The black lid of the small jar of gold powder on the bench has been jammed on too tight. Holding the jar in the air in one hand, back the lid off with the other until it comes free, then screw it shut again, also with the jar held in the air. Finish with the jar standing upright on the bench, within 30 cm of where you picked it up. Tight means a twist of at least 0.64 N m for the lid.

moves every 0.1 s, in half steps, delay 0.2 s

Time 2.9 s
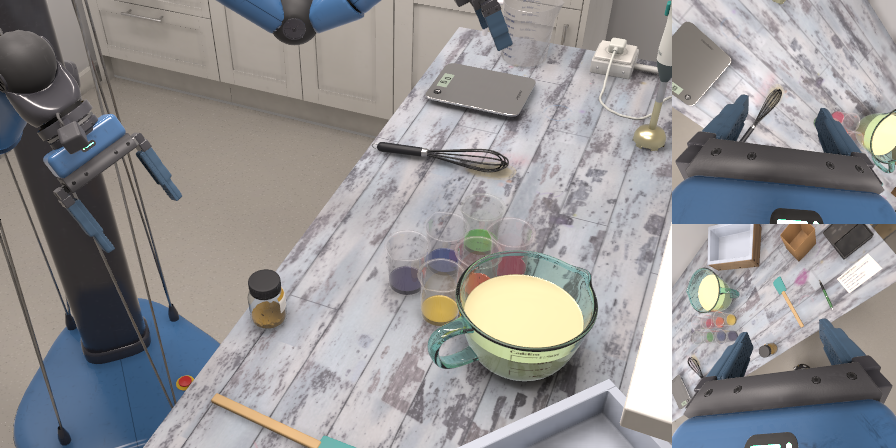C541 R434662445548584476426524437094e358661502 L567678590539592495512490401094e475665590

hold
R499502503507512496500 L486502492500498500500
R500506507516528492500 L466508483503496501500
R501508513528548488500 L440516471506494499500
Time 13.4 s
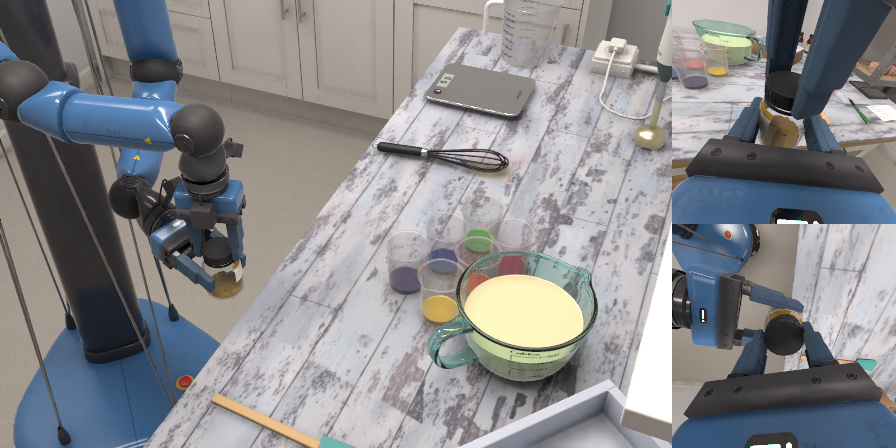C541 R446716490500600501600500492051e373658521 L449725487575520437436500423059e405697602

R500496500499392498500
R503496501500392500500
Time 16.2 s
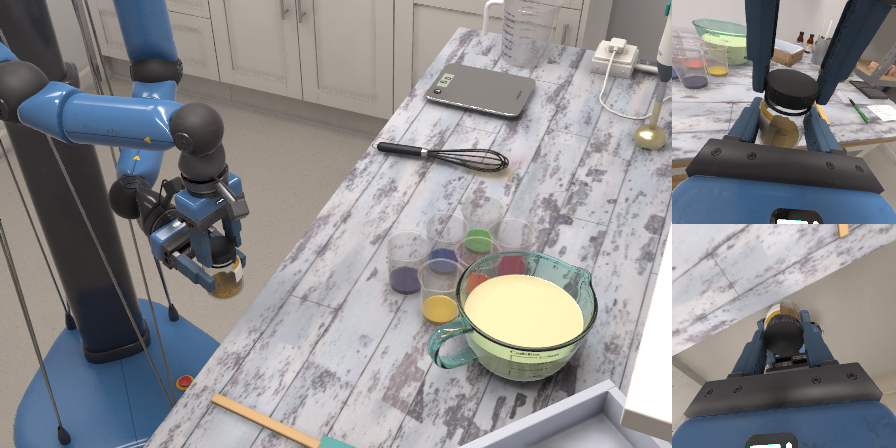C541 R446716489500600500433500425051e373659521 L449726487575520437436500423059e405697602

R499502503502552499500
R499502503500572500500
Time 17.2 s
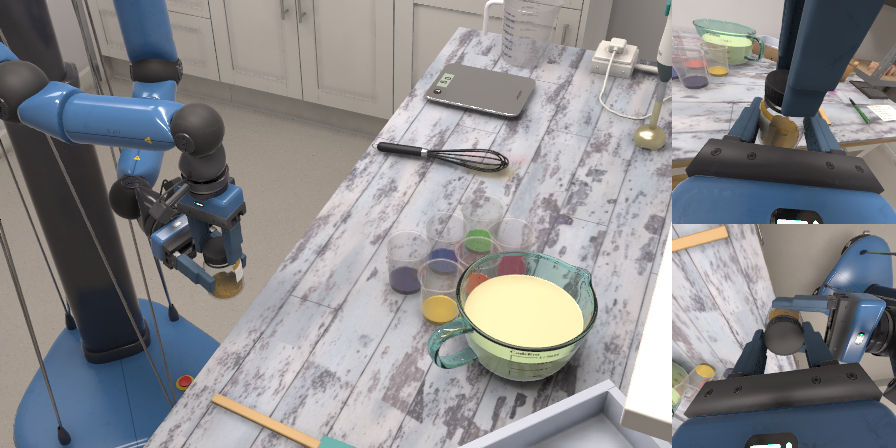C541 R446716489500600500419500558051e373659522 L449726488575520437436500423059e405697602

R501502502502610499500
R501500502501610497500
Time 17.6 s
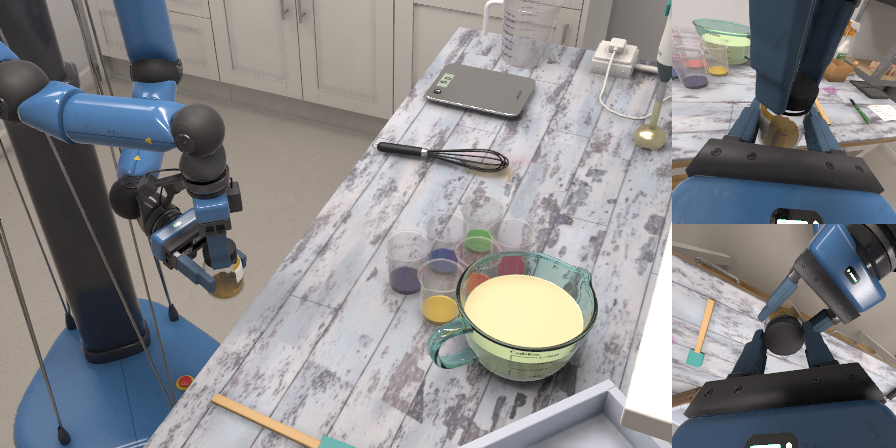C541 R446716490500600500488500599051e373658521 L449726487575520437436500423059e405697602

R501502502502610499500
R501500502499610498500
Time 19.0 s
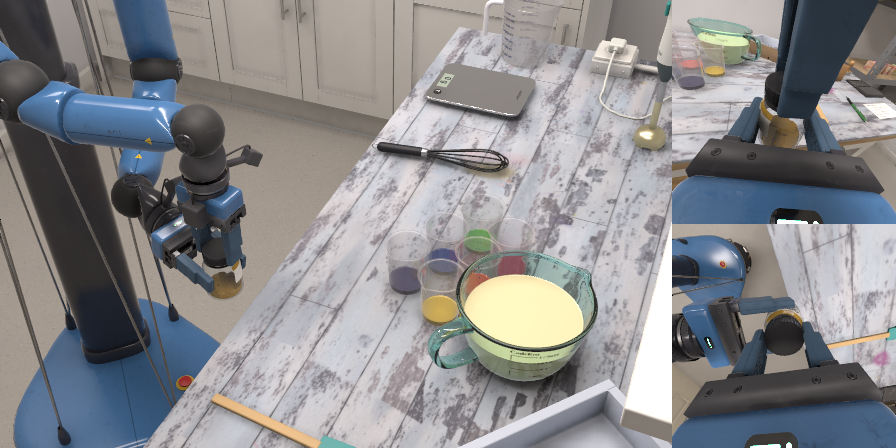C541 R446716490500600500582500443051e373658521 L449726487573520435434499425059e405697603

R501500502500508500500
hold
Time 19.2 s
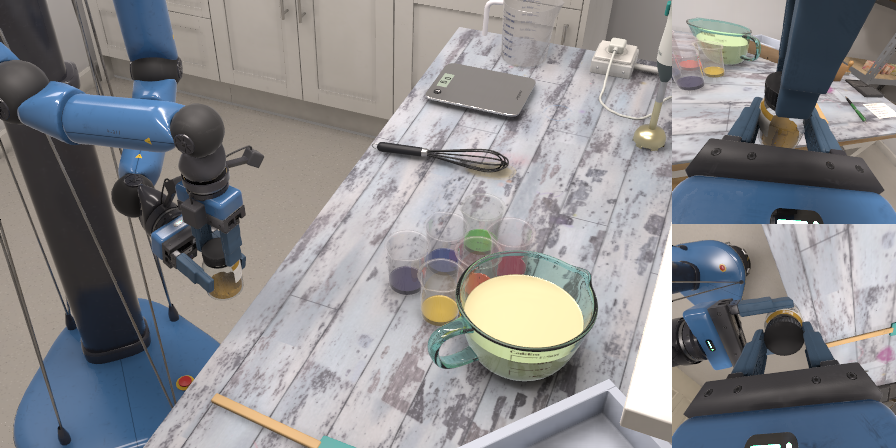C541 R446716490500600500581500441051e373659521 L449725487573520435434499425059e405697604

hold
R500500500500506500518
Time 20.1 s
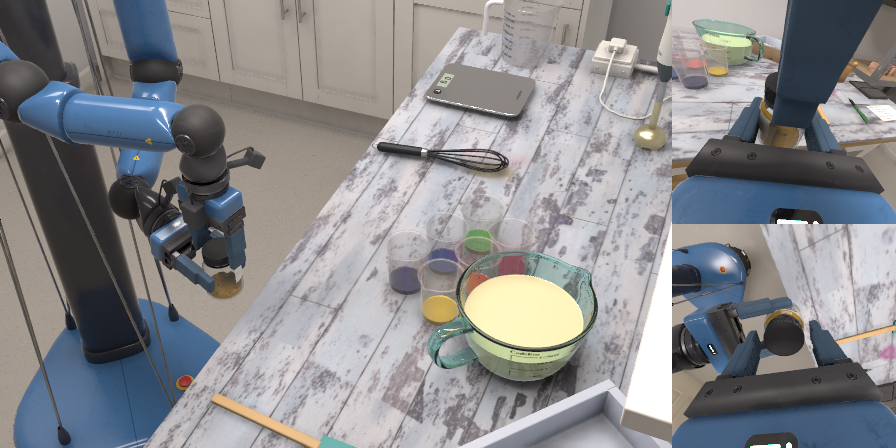C541 R446717490500600500579500439069e373658521 L449725487575520437436500423059e405697602

R498450501501500497500 L503498501
R500432500496500490500 L516498500
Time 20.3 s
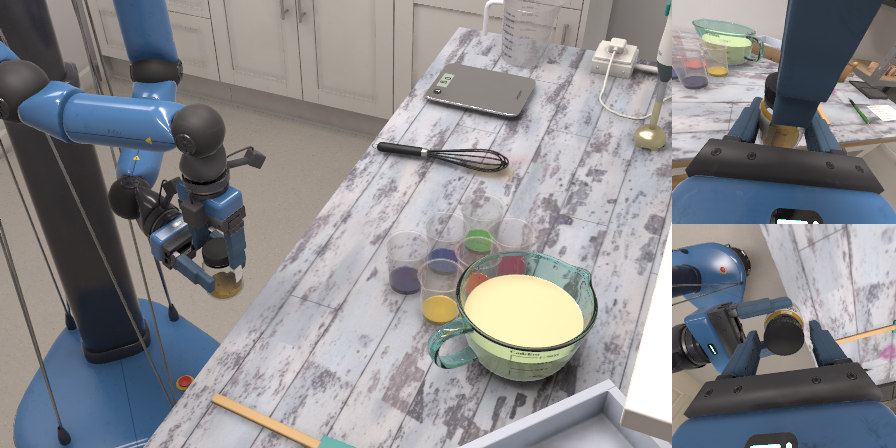C541 R446716490500600500579500438069e373658521 L449725487575520437436500423059e405697602

R498424501491500482500 L532500499
R495430503489498474500 L550508497
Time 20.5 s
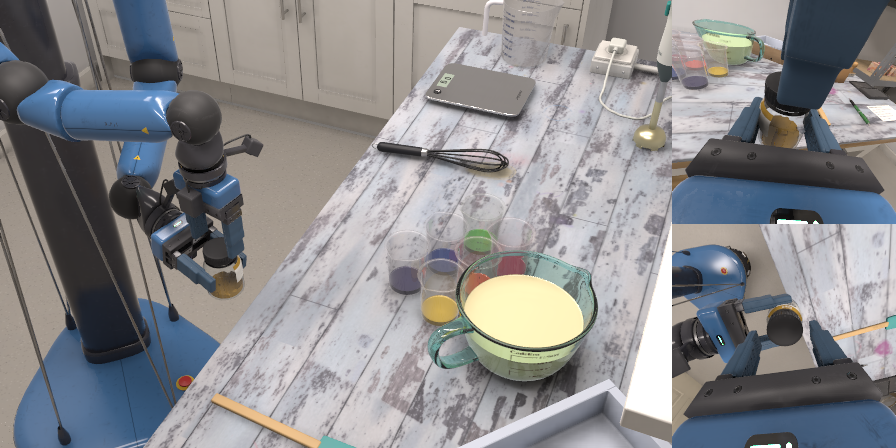C541 R446709490502600500579498438069e373659521 L450725487575520437436499423059e405697602

R489442505487498471500 L561520496
R481456507486498469500 L553542495
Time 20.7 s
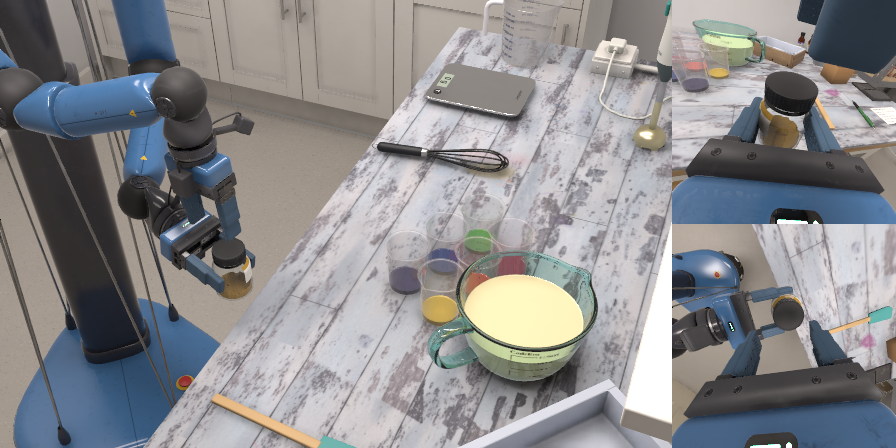C541 R446700490510599496578489439069e370662523 L454726487575520437436500423059e405697602

R474468511486498469500 L538560498
R471482513489498474500 L521558499
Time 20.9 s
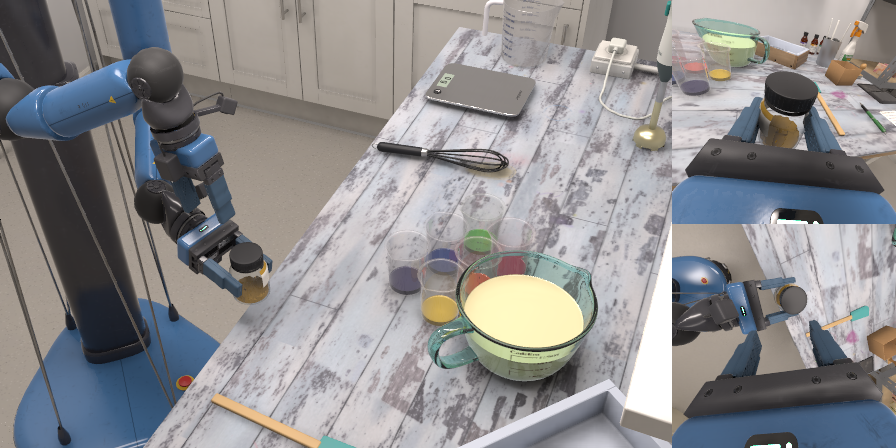C541 R445694490522597490577477440069e366668524 L461729486575520437436499423059e403697600

R472492512491498482500 L507546500
R485496507496500490500 L503532501
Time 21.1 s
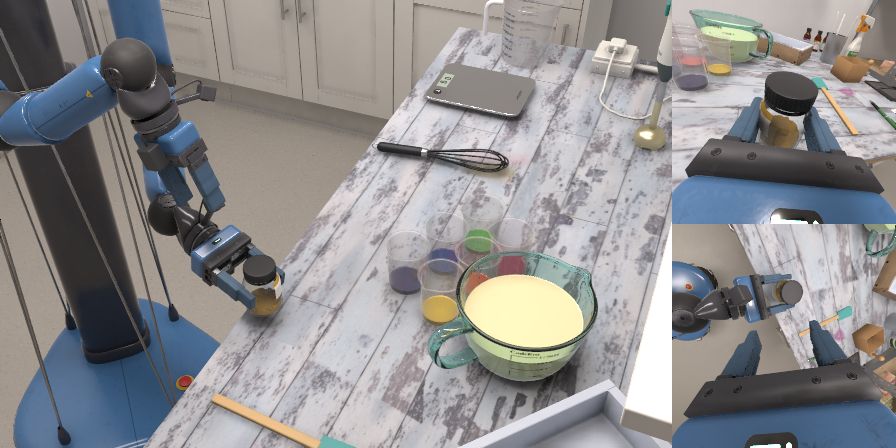C541 R441691492533593486574465442069e360675527 L465736486575520437436500423059e403698597

L501524502
R500500500500500500500
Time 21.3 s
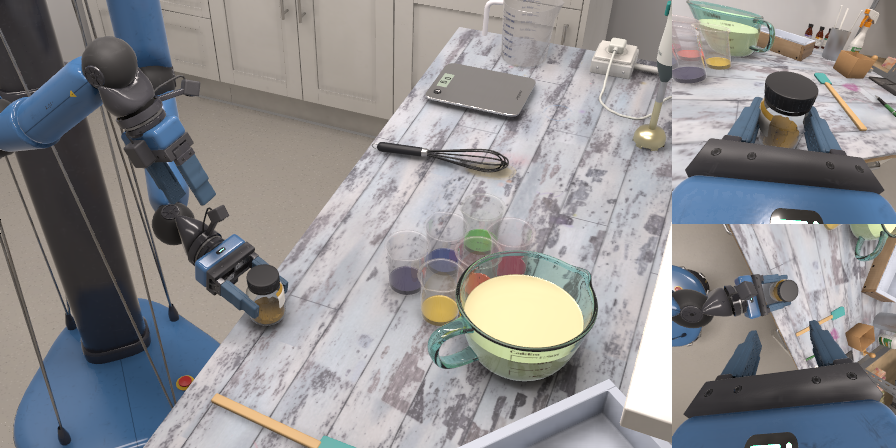C541 R439691493539591483572459444069e355680529 L465740486575520437436500423059e403698595

hold
L500500500
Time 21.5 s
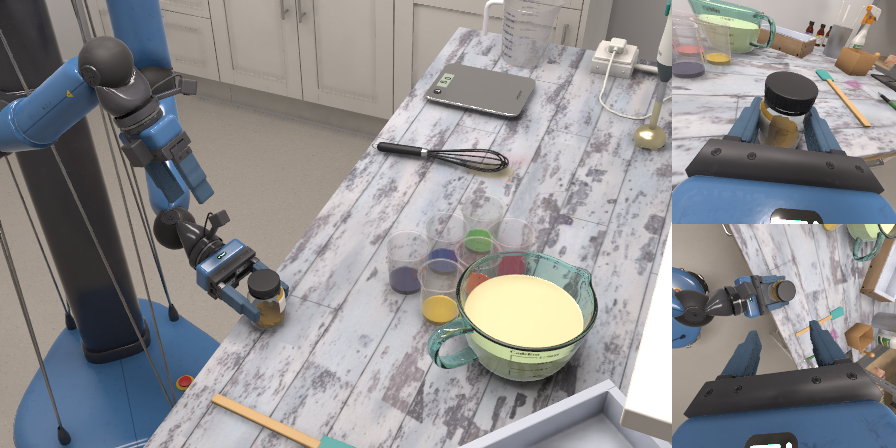C541 R439691493539590483571459444069e354680530 L465743486575520437436500423059e404698594

hold
L498500501500500500535
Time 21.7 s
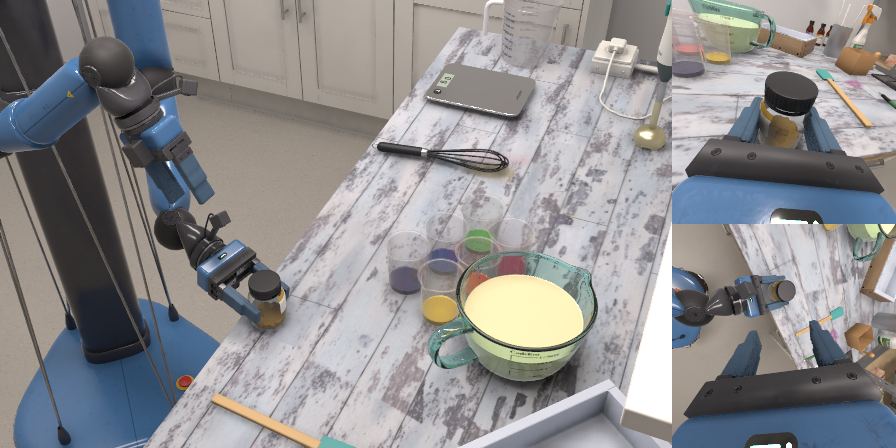C541 R439691493539590483572459444069e354680530 L465743486575520437436499423059e404698594

L500500500
hold
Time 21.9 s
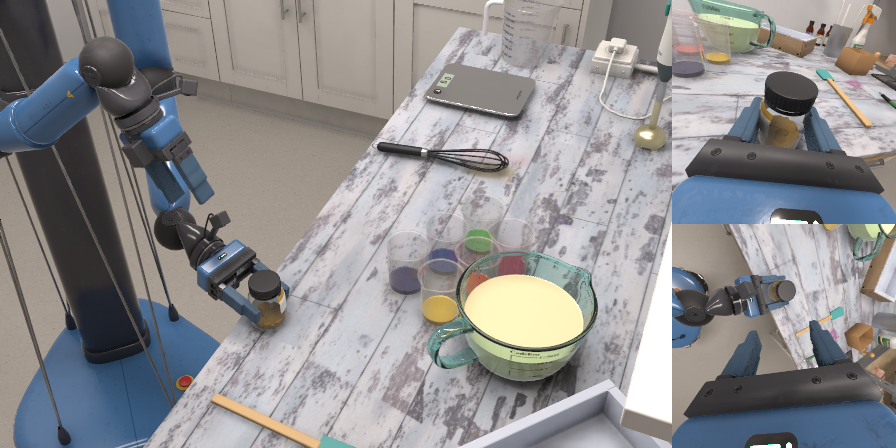C541 R439691493539590483572459444069e354680530 L465743486575520437436500423059e404698594

hold
hold
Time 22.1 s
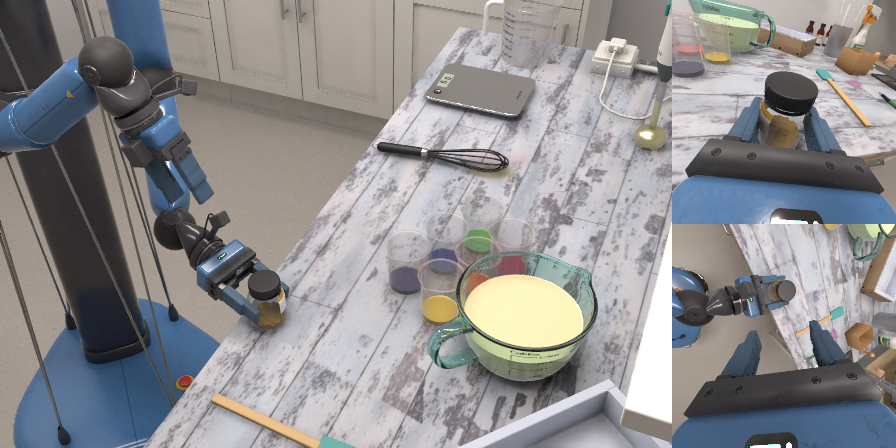C541 R438691493539590483572459444069e354680530 L465743486575520437436500423065e404698594

hold
L497498502
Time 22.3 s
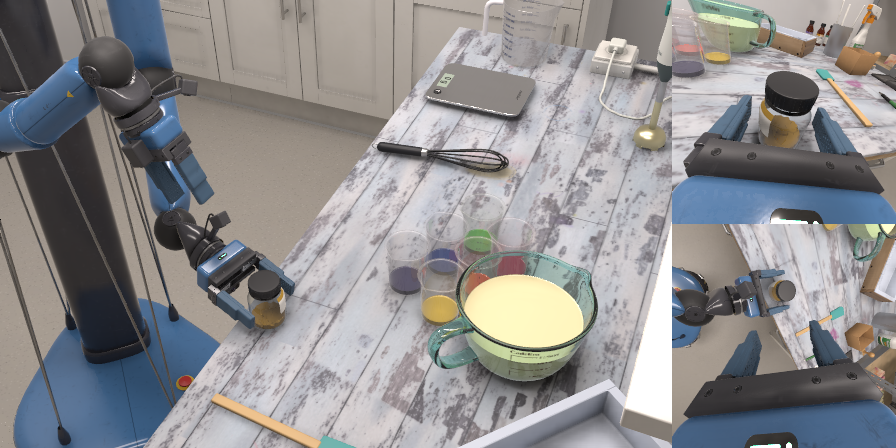C541 R439691493539591483572459444069e354680530 L465743486575520437436500423093e404698594

L486496511
L474494523
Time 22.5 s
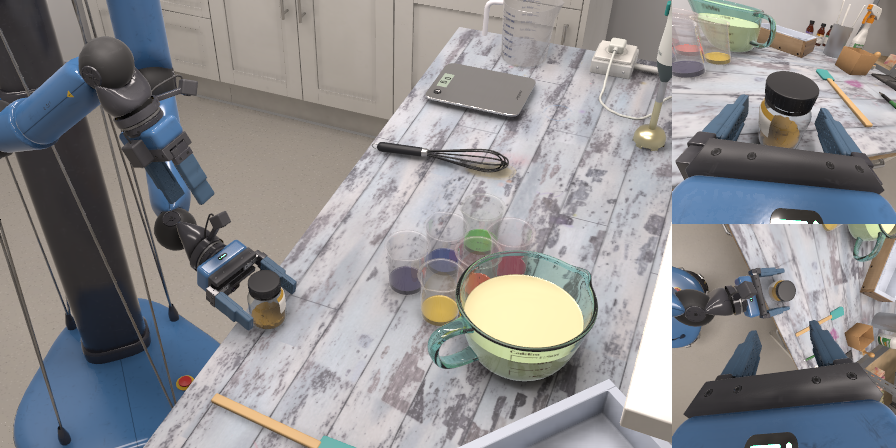C541 R439691493539591483572459444069e354680530 L465743486575520437436500423094e404698594

L460490534505500504500
L451484542508500509500
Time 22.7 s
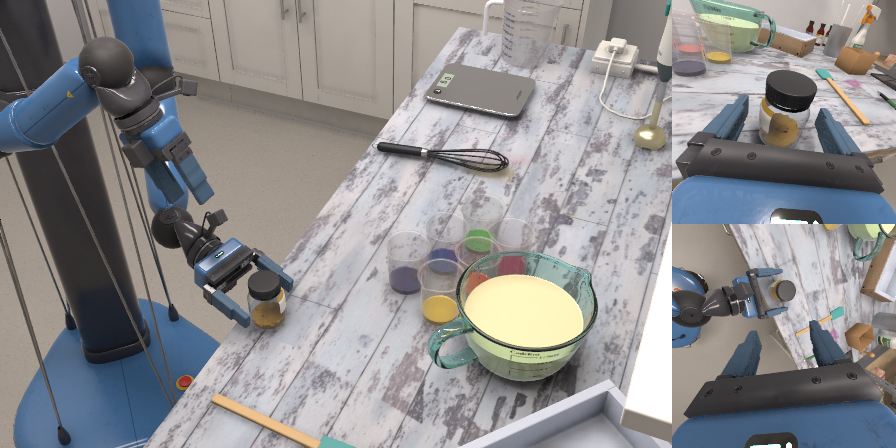C541 R439691493539591483572459444069e354680530 L463742488575520437436500423094e404698595

L449478543511500514500
L451474542517500520500
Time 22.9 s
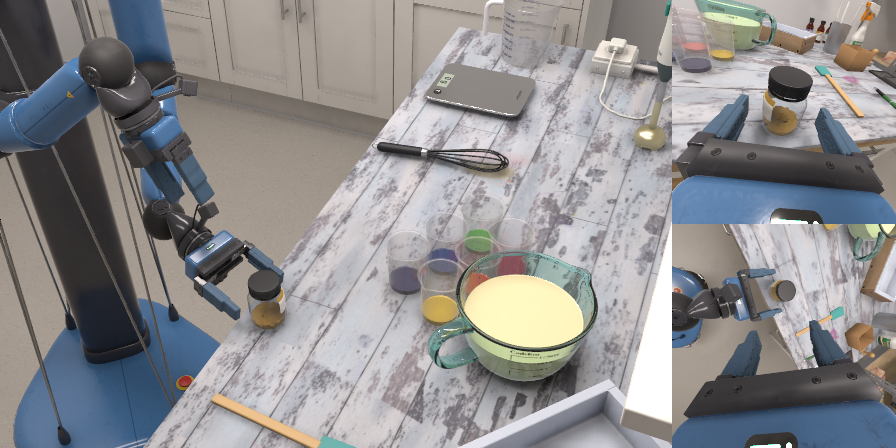C541 R439691493539591483572459444069e354680530 L459741492575524438436500423094e403698600

L455470537518500522500
L461468529517500520500
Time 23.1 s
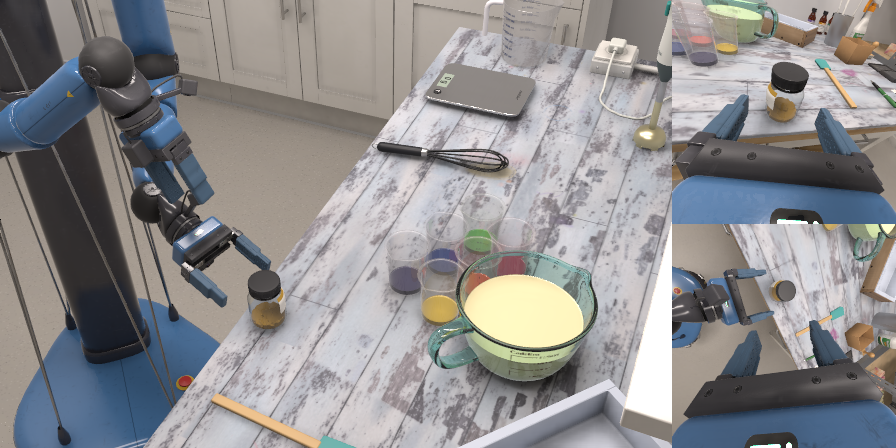C541 R439691493539591483572459444069e354680530 L453739497573531439436500423094e403696607

L470472521512500516500
L481478514509500511500
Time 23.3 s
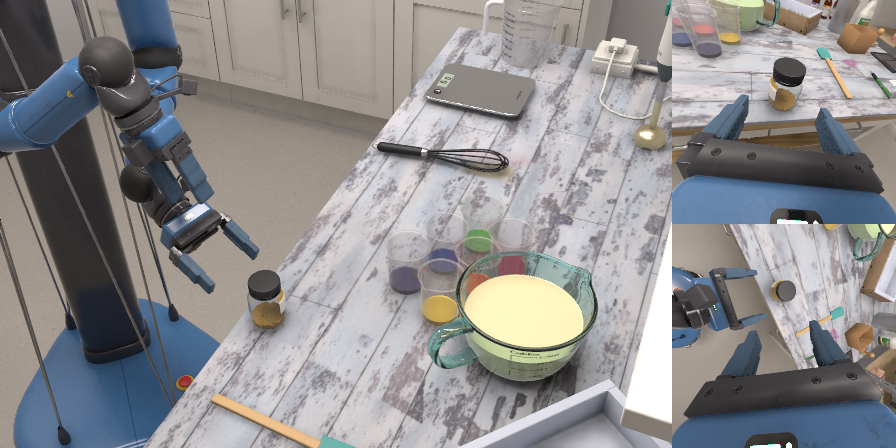C541 R439691493539590483572459444069e354680530 L448735501570541442436500423094e404695612

R500500500 L491488508506500506500
hold
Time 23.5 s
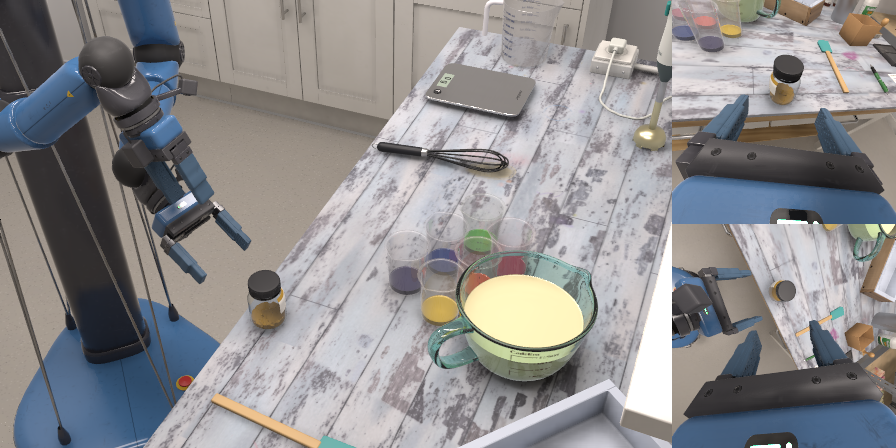C541 R439691493539591483572459444069e354680530 L445732503568548444436500423094e405694615

hold
hold
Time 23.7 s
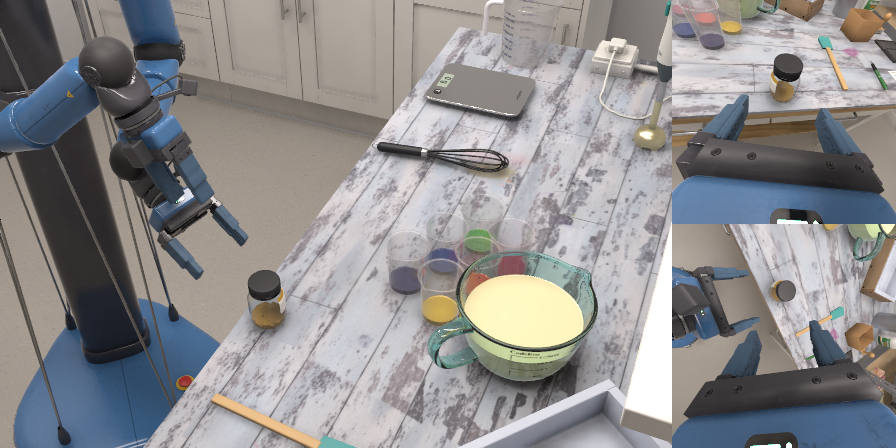C541 R439691493539591483572459444069e354680530 L444731503567550445436500423094e405694615

hold
hold
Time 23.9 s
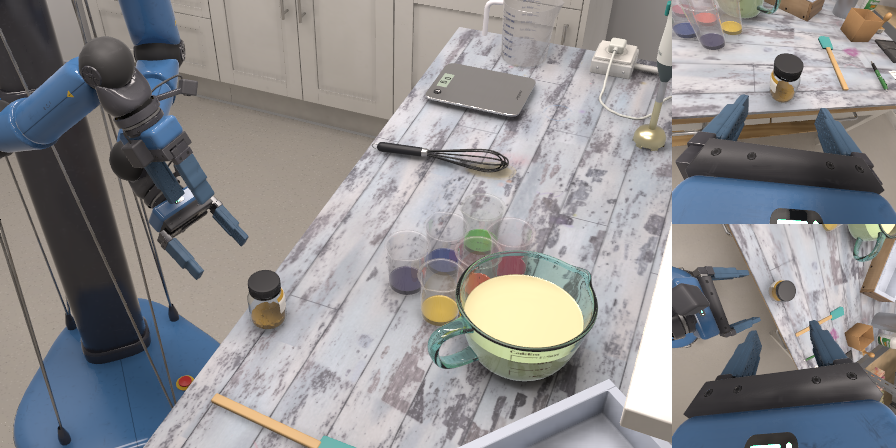C541 R439691493539591483572459444069e354680530 L444731503567550445436500423094e405694615

hold
hold
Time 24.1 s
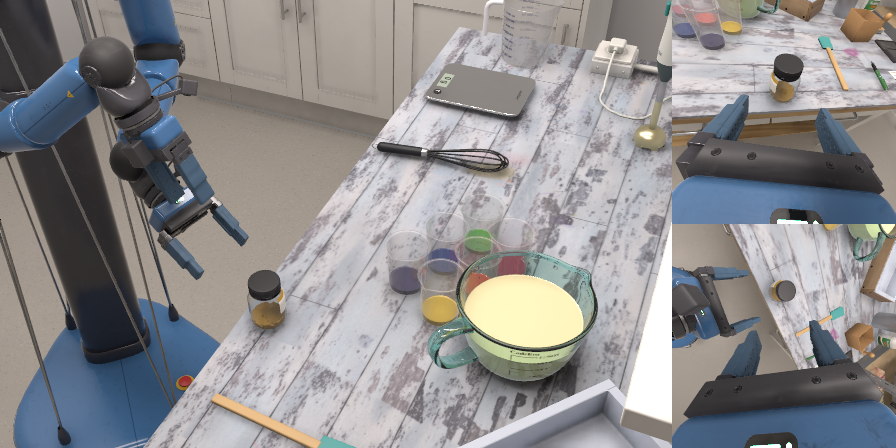C541 R439691493539591483572459444069e354680530 L444731503567550445436500423094e405694615

hold
hold
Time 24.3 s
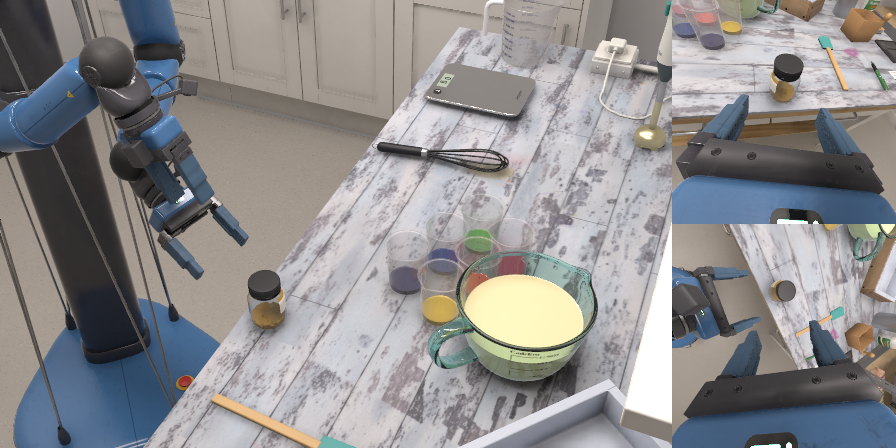C541 R439691493539591483572459444069e354680530 L444731503567550445436500423094e405694615

hold
hold
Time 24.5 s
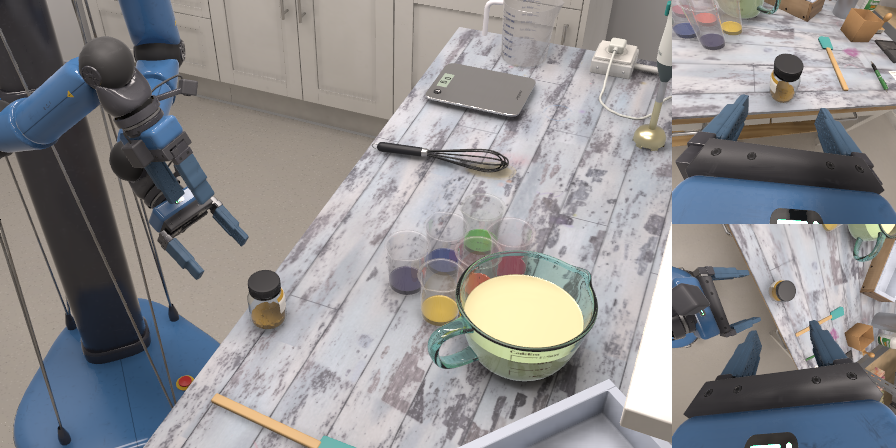C541 R439691493539591483572459444069e354680530 L444731503567550445436500423094e405694615

done
